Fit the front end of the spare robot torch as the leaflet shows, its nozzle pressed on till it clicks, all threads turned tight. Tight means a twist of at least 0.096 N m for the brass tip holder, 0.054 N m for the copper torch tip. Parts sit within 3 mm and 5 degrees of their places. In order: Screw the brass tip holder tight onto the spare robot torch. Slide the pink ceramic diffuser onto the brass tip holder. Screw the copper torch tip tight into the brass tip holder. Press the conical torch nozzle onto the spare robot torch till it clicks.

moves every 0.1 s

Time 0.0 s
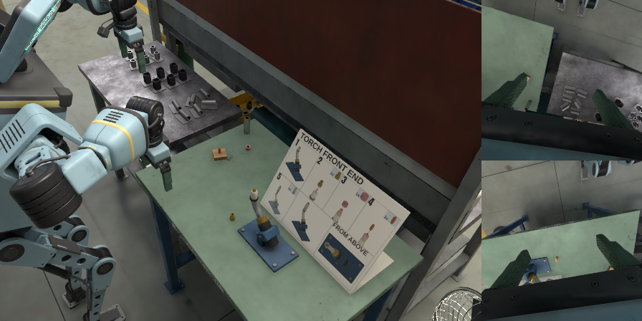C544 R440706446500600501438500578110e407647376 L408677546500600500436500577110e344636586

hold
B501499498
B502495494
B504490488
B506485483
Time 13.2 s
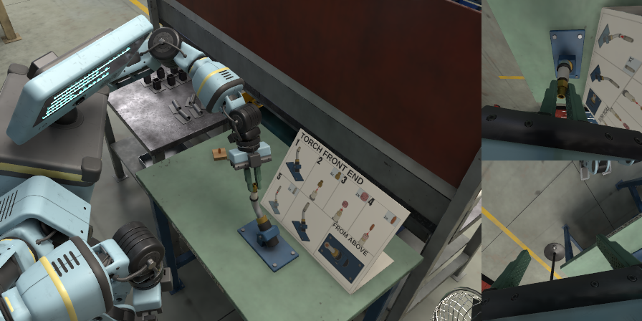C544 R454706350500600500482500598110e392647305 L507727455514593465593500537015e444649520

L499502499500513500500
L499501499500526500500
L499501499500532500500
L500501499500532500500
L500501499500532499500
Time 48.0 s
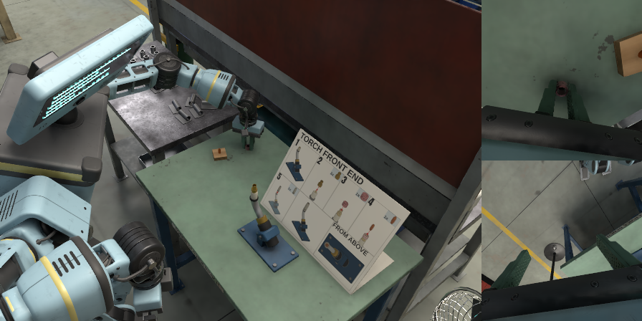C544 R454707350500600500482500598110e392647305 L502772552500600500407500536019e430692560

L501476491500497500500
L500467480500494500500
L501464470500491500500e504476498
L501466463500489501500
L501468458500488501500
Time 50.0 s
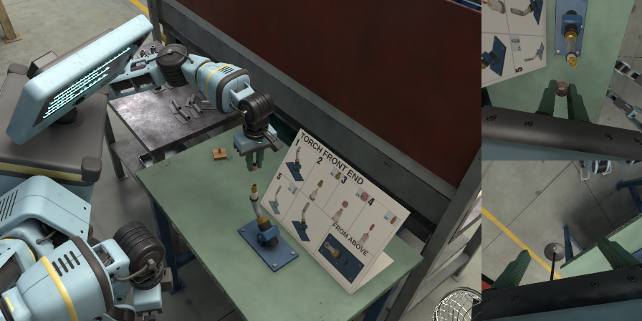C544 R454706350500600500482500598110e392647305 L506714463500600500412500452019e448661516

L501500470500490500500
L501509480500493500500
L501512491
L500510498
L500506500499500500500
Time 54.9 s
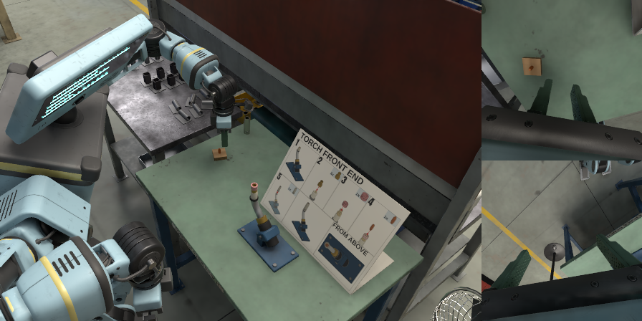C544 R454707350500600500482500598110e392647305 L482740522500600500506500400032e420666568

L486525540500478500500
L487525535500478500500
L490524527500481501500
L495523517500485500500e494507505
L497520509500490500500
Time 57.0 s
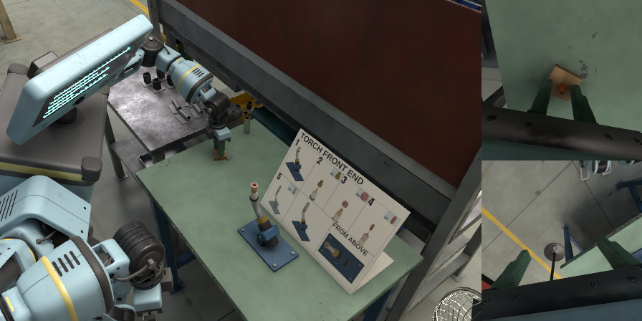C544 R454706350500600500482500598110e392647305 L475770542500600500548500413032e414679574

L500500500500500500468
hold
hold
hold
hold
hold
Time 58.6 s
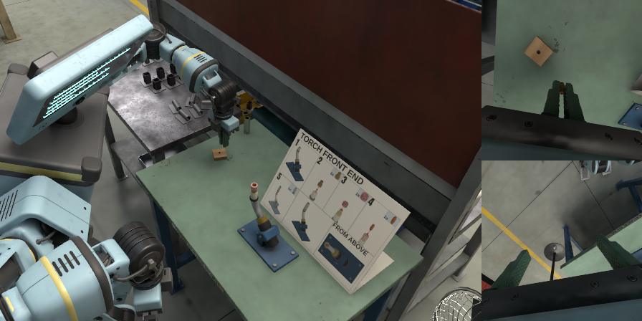C544 R454706350500600500482500598110e392647305 L482745524500600500571500430009e422667567

L515472457500479500500e525483471
L515473457500479501500e523481469
L515473456500479500500
L516474456500479500500
L516476456500479500500
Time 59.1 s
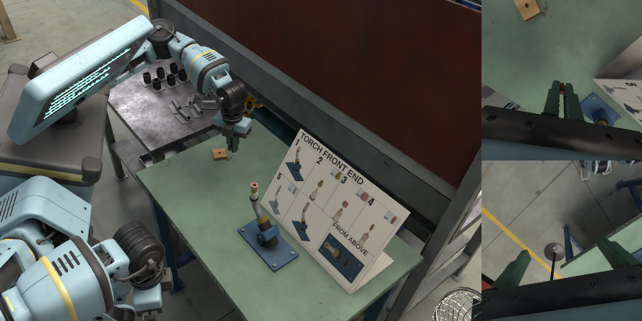C544 R454706350500600500482500598110e392647305 L491730500500600500593500463009e434658550

L516475455500479500500
L516476455500480500500
L516476455499480500500
L517478454500479499500
L517479454500479499500
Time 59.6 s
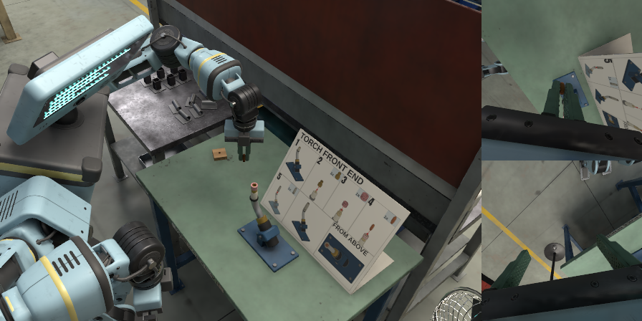C544 R454706350500600500482500598110e392647305 L499717478500600500600500498009e443653527

L515483457500479500500
L514489462500480500500
L511500471500484499500
L507509481500489499500
L504512491499494500500
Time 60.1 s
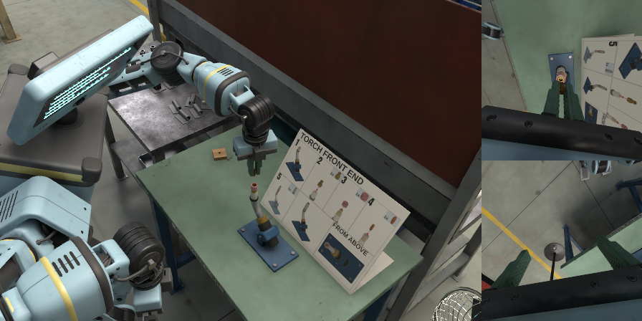C544 R454707350500600500482500598110e392647305 L506713457500600500594500534009e447655506

L501510497
L500506500
hold
hold
hold
L500501500
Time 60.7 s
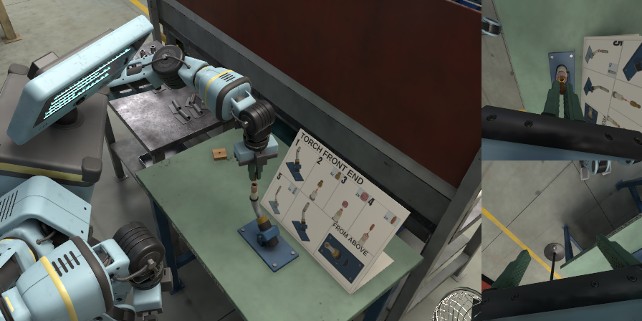C544 R454706350500600500482500598110e392647305 L507716456500600500593500536009e448656505

L500504500
L500506499
L500505499
L500505500
L500506500
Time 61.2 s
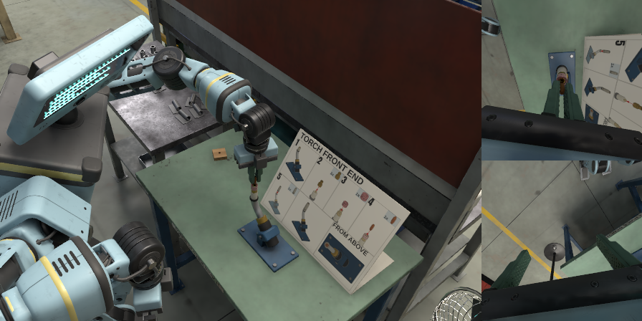C544 R454706350500600500482500598110e392647305 L507718456500600500593500536009e448657505

L501506500
L501505500
L500505500
L500505500
L500504500
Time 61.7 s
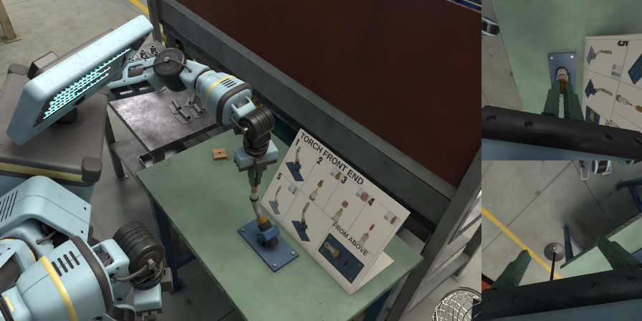C544 R454706350500600500482500598110e392647305 L507721456500600500593500536009e449659505

hold
hold
L500503500500523500500
L500502500500547500500
L500501500500555500500e501503501
L500501500500556499500
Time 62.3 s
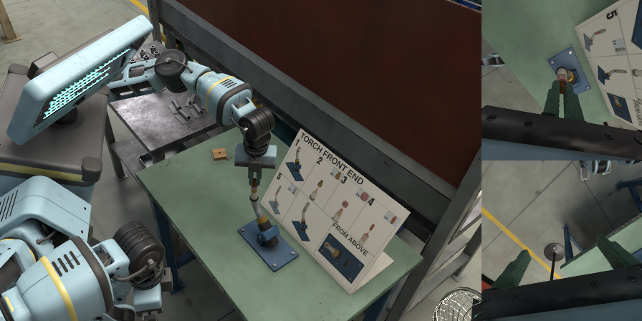C544 R454706350500600500482500598110e392647305 L507721456500600500598500482009e449660506

L499501500500556499500
L499501500500555499500
L499501500501555499500
L499501500501556500500
L499501500500556500500
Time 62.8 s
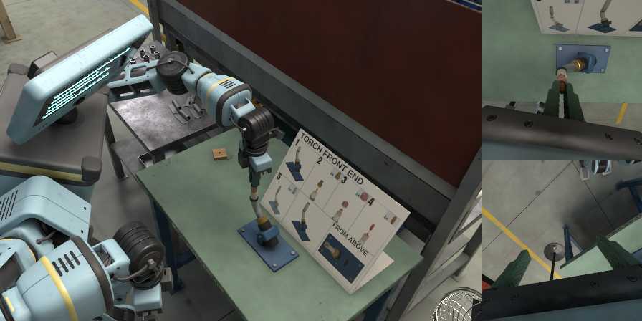C544 R454706350500600500482500598110e392647305 L507721456500600500533500406009e450663507

L499501500500555500500
L500501500500555500500
L500501501500556500500
L500500501500556500500
L500500501500555500500
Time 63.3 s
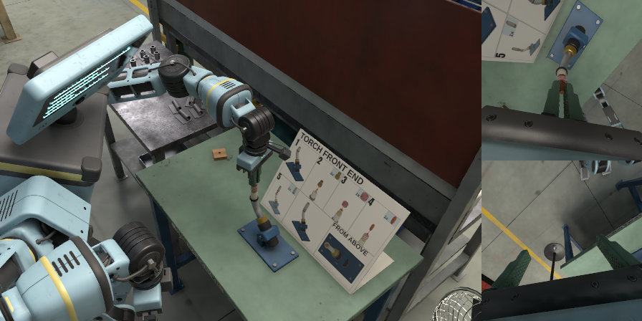C544 R454706350500600500482500598110e392647305 L507721456500600500435500424009e450666509

L500500500500555499500
L500500500500555499500e500500501
L500500500500556500500
L500500500501556500500
L500500500501555499500
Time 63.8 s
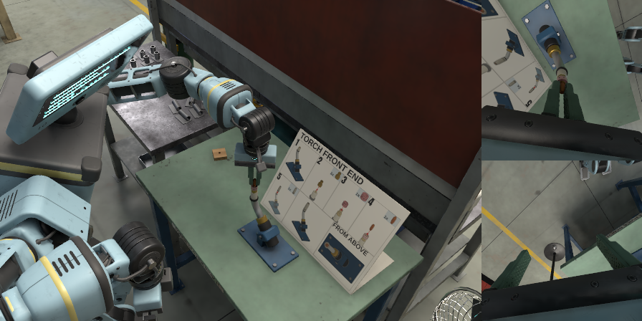C544 R454706350500600500482500598110e392647305 L507721456500600500402500518009e450667509

L500499500500555499500
L500499500500556500500
L500499500500556500500
L500498500500555499500
L500498500501555499500
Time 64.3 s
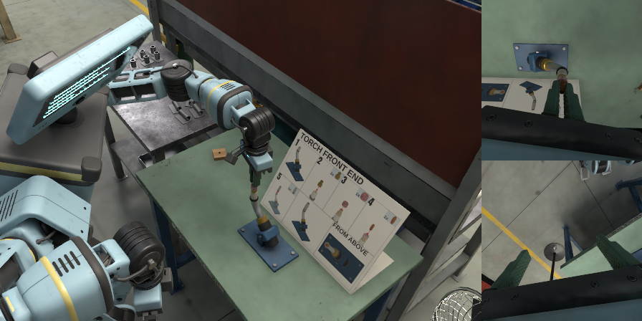C544 R455707350500600500482500598110e392647305 L507721456500600500467500594009e451669509

L500497500501555500500
L500497499500551500500
L500497500500532499500
L500497500500512499500
hold
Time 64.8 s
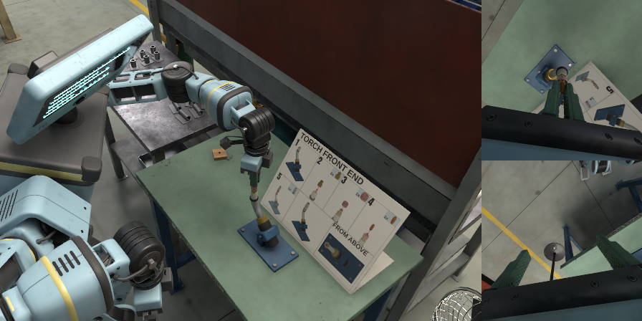C544 R455706350500600500482500598110e392647305 L507721456500600500536500593009e451671509

hold
L500500500500500500500
hold
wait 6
L500500500500500500510
hold
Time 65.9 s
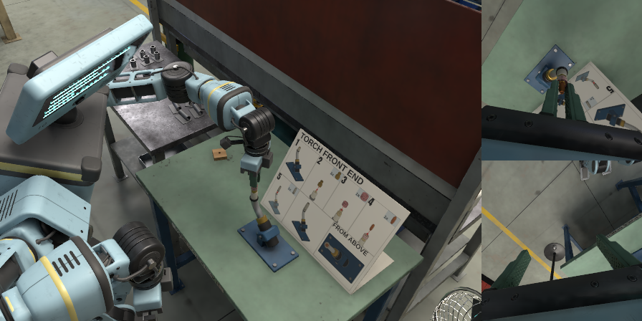C544 R454706350500600500482500598110e392647305 L507721456500600500536500593012e451671509

hold
hold
hold
L500499500500485500500
L500498500500463500500
L500498500500449500500
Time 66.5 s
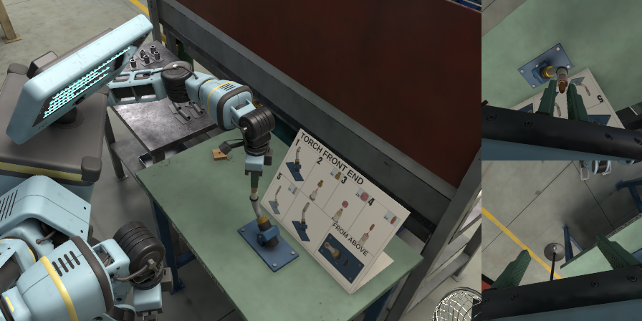C544 R454706350500600500482500598110e392647305 L507721456500600500501500600019e451670508

L500499500499445500500
L500499500499444500500
L500500500500445500500
L500500500500445501500
L500500500499445501500
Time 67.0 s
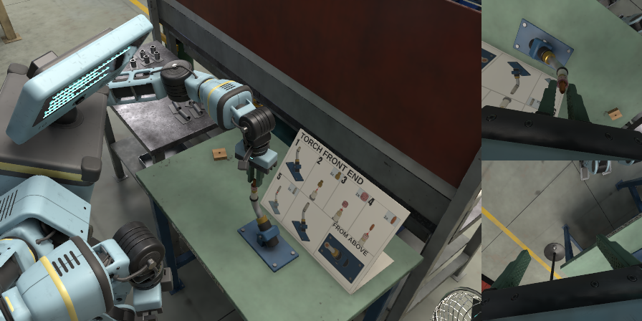C544 R454706350500600500482500598110e392647305 L507721456500600500419500559019e451669508

L500500500499444500500
L500500500500444500500
L500500500500445500500
L500500500500445500500e499494499
L500500500500445500500
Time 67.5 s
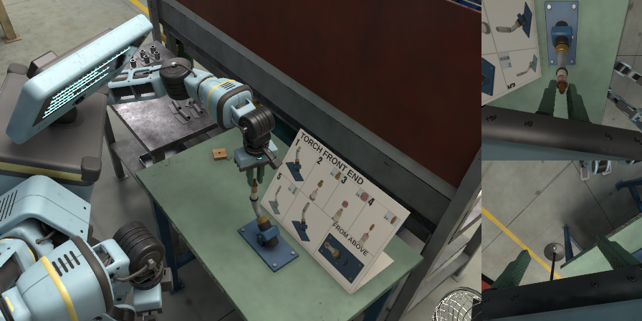C544 R454706350500600500482500598110e392647305 L507721456500600500413500450019e450668508

L500500500500445500500
L499500500499444500500
L500500500499444500500
L500500500500445500500
L499500500500445501500
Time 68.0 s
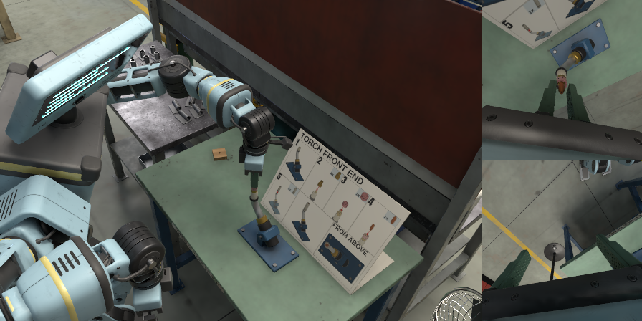C544 R454706350500600500482500598110e392647305 L507721456500600500499500400019e450666508

L499500500499445501500
L500500500500445500500
L500500500500444500500e498491498
L500500500500444500500
L500500500500445500500
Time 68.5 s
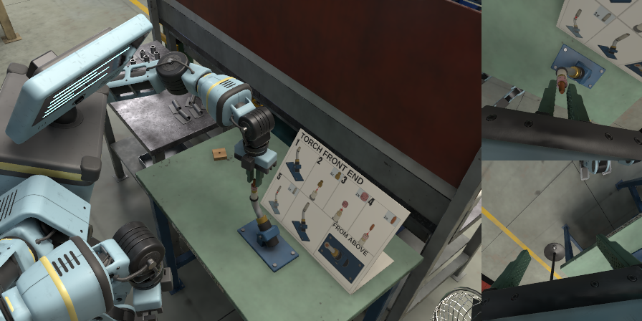C544 R454706350500600500482500598110e392647305 L507721456500600500587500450019e449662507

L500500499499445500500
L500500500499459500500
L500500500500482501500
L500500500
L500500500500500500481
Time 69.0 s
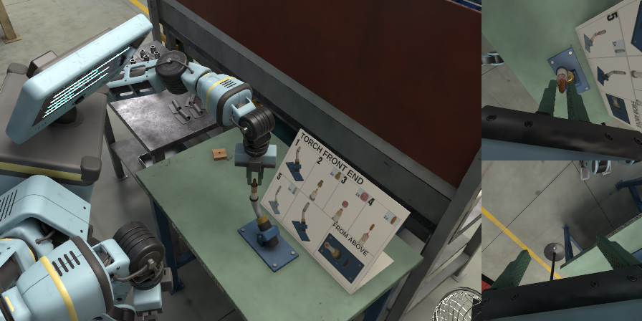C544 R454706350500600500482500598110e392647305 L507721456500600500600500495018e449661507

hold
hold
hold
L500500500
L500500500500515500500
L500500500500537500500
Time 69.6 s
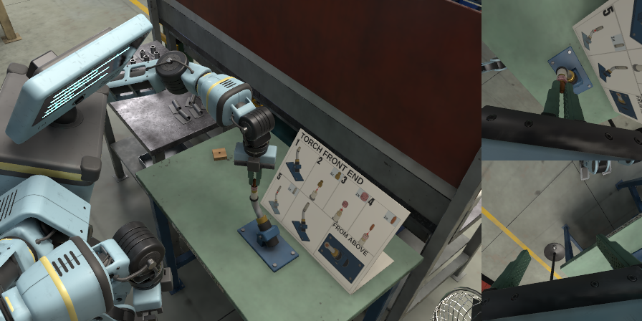C544 R454706350500600500482500598110e392647305 L507721456500600500598500478009e449662507

L500500500500551500500
L500500500500555499500
L500500500500555499500
L500500500500555499500
L500500500500555499500
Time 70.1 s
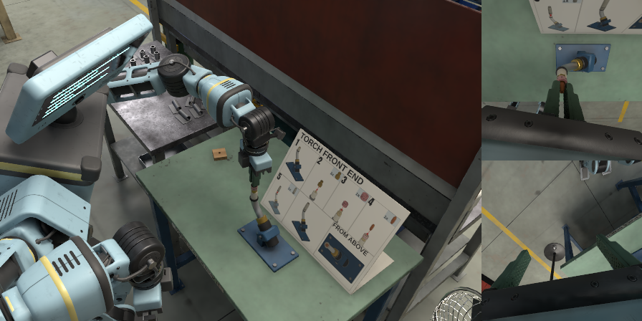C544 R454706350500600500482500598110e392647305 L507721456500600500541500409009e450665508

L501500500500555499500
L501500500500556499500
L501500500500556499500
L501500500500555499500
L501500499500555499500
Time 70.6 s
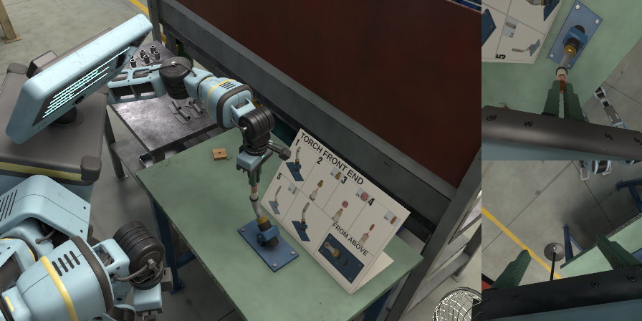C544 R454706350500600500482500598110e392647305 L507721456500600500434500425009e450667509

L500500499500555499500
L500500499500556499500
L500500499500556500500
L500500499500555500500
L500500499500555499500
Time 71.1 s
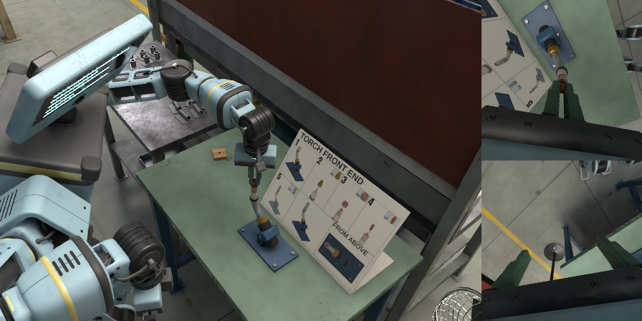C544 R454706350500600500482500598110e392647305 L507721456500600500400500510009e451669509

L500500499500556499500e500499501
L500500499501556500500
L500500499501555500500
L500500499500555499500
L499500499500555500500
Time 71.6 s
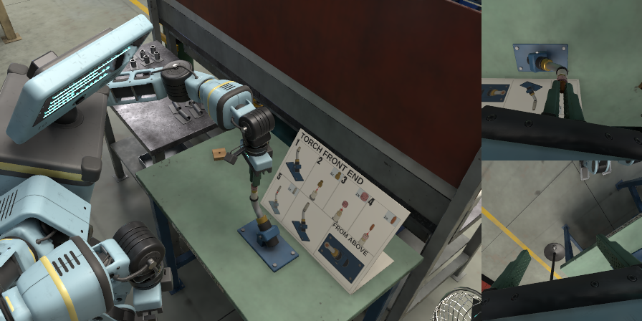C544 R454706350500600500482500598110e392647305 L507721456500600500468500595009e451670509

L499500500500556500500
L499500500500556500500
L499500500500541500500
L499500500500518500500
hold
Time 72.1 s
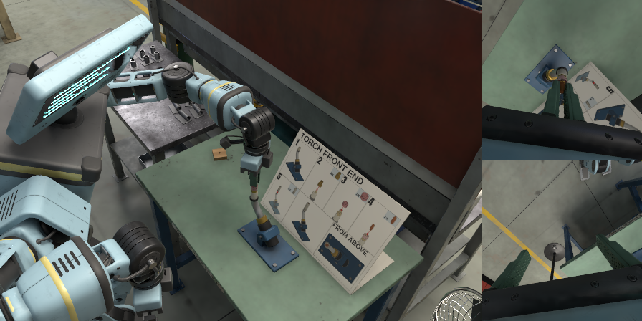C544 R455706350500600500482500598110e392647305 L507721456500600500536500593009e451671509

hold
L499500500500500500510
hold
hold
hold
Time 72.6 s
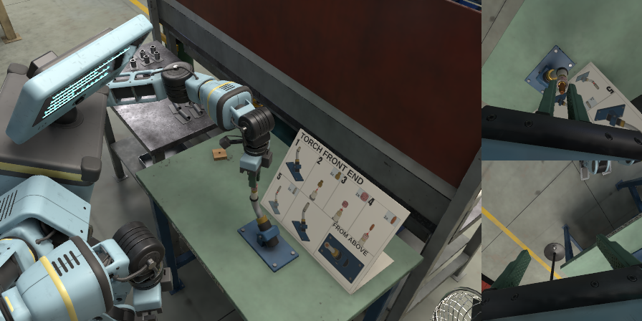C544 R454706350500600500482500598110e392647305 L507721456500600500536500593019e451671509

L501500500500494500500
L501500500500474500500
L500500500500455500500
L500500500500446500500
L500500500500444500500
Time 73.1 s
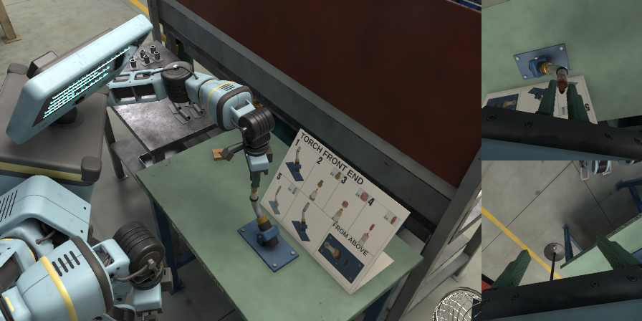C544 R454706350500600500482500598110e392647305 L507721456500600500469500595019e451671509

L500500500499445500500
L500500500499445500500e500495500
L500500501500444501500
L500499500500445501500
L500500500500445500500
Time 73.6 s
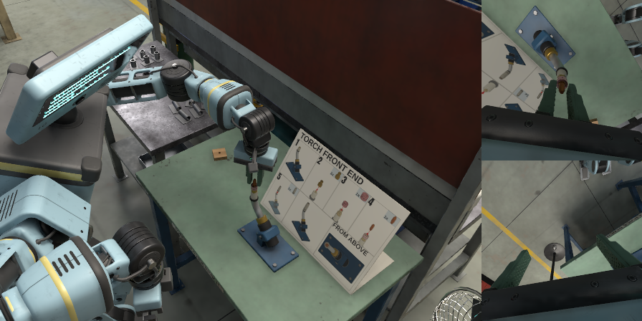C544 R454706350500600500482500598110e392647305 L507721456500600500405500531019e451669508

L500500500499444500500
L500500500499444500500
L500500500500445500500
L499500500500445500500
L500500500500445500500
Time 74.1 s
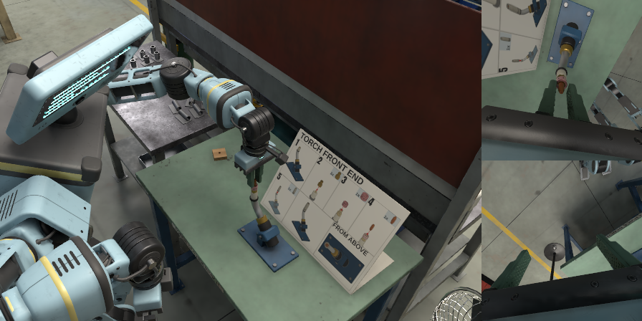C544 R454706350500600500482500598110e392647305 L507721456500600500433500426019e450668509

L500500500500445500500e498493499
L500500499499445500500
L500500500499444500500
L500501501500444501500
L500499500500445501500
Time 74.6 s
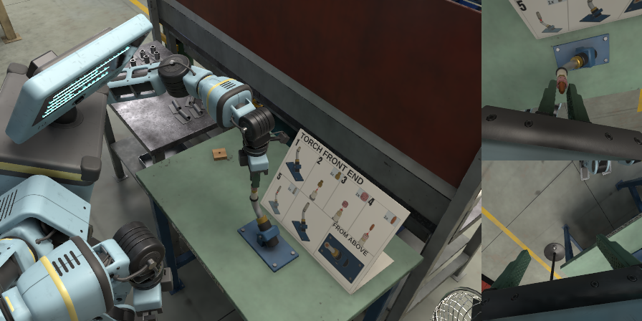C544 R454707350500600500482500598110e392647305 L507721456500600500531500405019e450665508

L500499499500445500500
L500500500500445500500
L500501500499445500500
L500500500499445500500
L500500501500450500500
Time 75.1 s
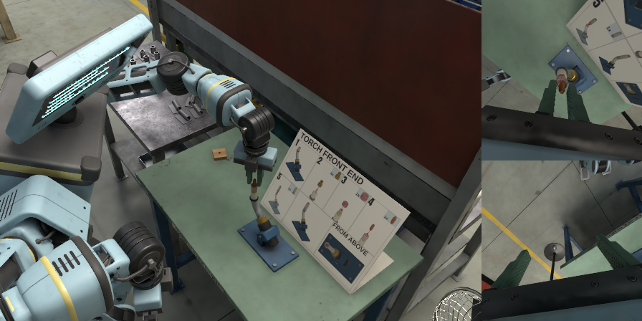C544 R454706350500600500482500598110e392647305 L507721456500600500597499478019e450663508

L500500500500470500500
L500500499500490501500
L500500500
L500500500500500500481
hold
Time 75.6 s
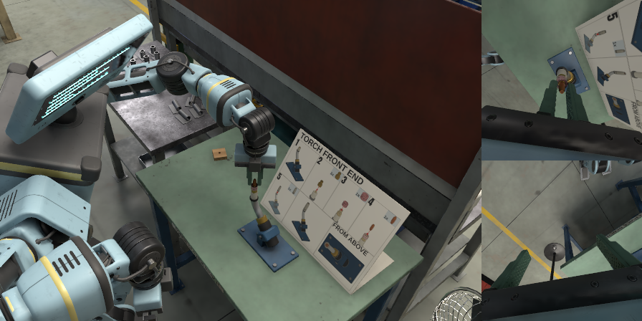C544 R454706350500600500482500598110e392647305 L507721456500600500600500495010e449662507

hold
hold
L500500500500506500500
L500500500500526500500
L500500500500545500500
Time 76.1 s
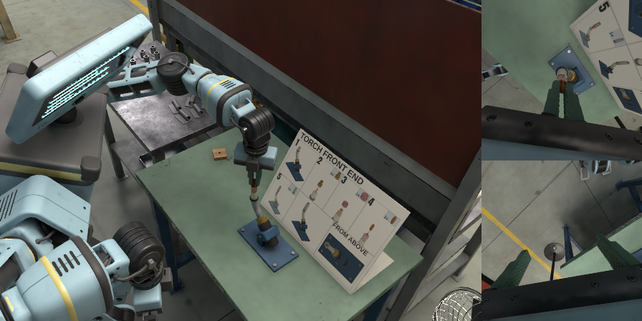C544 R454706350500600500482500598110e392646305 L507721456500600500595500469009e450663507

L500500500500553500500
L500500500500555499500
L500500500500556499500e501501501
L500500500500556499500
L500500500500555499500
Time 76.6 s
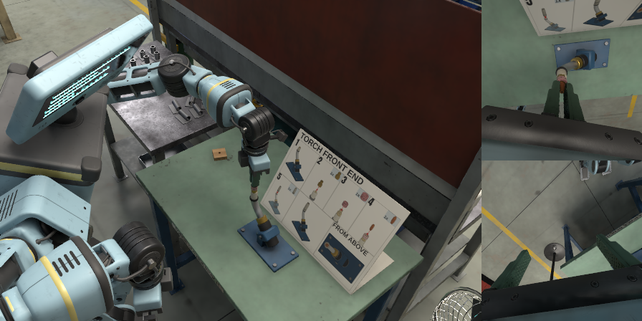C544 R454707350500600500482500598110e392647305 L507721456500600500531500405009e450665508

L500500500500555499500
L500500500500555499500
L501500500501555499500
L500500499501556500500
L500500499500556500500
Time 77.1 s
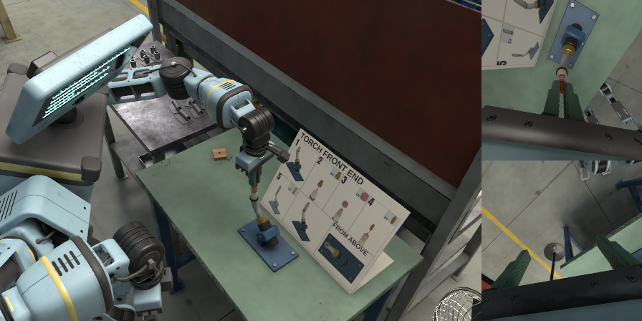C544 R454706350500600500482500598110e392647305 L507721456500600500426500433009e450667508

L500500499500555500500
L500500499500555500500
L500500499500556500500
L500500499500556500500
L500500499500555500500
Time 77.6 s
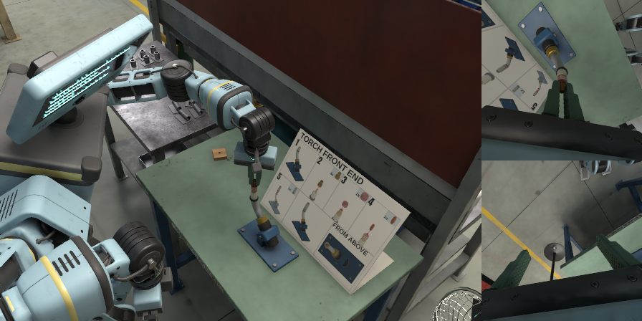C544 R454706350500600500482500598110e392647305 L507721456500600500405500531009e451669509

L500500499500555499500
L500500499500555499500
L499500499500555500500
L499500499500556500500e500498500
L499500499500556500500
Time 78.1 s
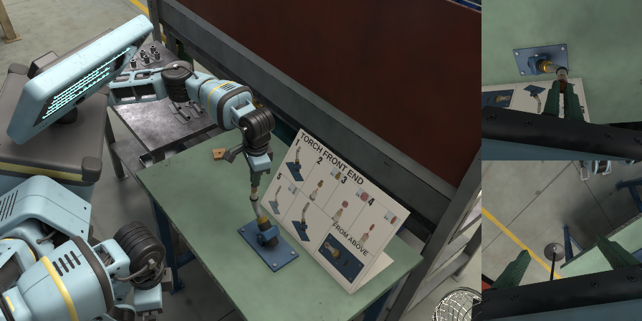C544 R455707350500600500482500598110e392647305 L507721456500600500479500598009e451670509

L499500500500555500500
L499500500500550499500
L499500500500530499500
L499500500500510500500
hold
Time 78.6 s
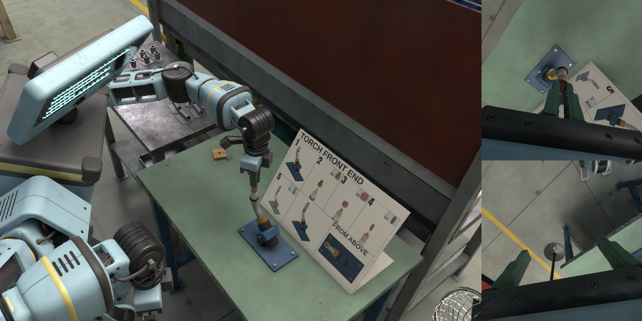C544 R455706350500600500482500598110e392647305 L507721456500600500536500593009e451671509

hold
L499500500500500500510
hold
hold
hold
L501500500500494500500
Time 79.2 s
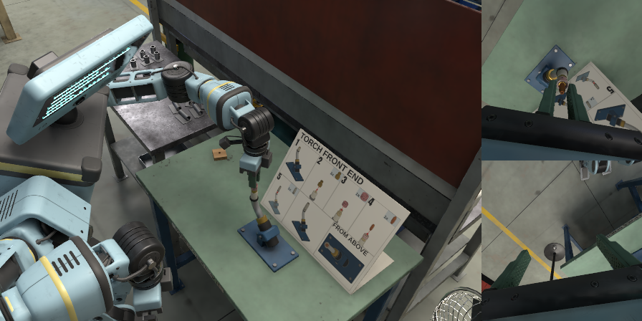C544 R454706350500600500482500598110e392647305 L507721456500600500536500593019e451671509

L501500500500474501500
L500500500500455501500
L499500500500446500500
L500500500500445500500
L500500501500445500500
